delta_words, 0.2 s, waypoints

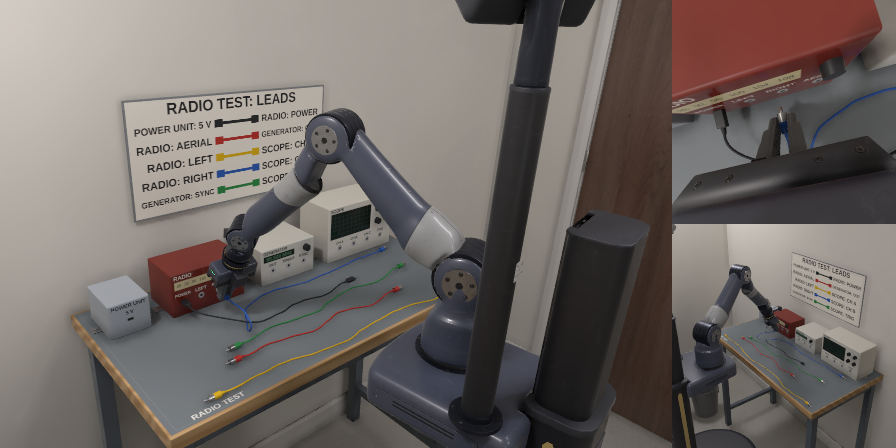R -256 691 1216, -29 90 32, 74 0 67, 13. Base. Camera 744, 1 37 93, 100 -4 0

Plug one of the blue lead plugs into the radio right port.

R close 6 B500500500
